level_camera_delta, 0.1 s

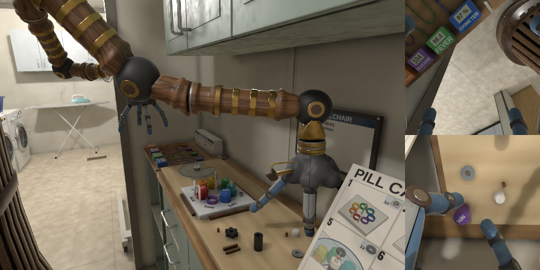R 255 370 533, 4 100 -7, 45 4 89, 43, tips 0 -31 179, 142 0 161, 0 31 178, -146 0 158. L -292 257 1175, 0 100 0, 43 0 -90, 195, tips 0 110 179, 110 0 179, 0 -110 179, -110 0 179. Base. Camera 457, -1 25 97, 100 3 0

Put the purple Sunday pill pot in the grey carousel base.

R531505489497519498499t500500500i503500497m500499500r500500500 L500500500500500500500 B500500500
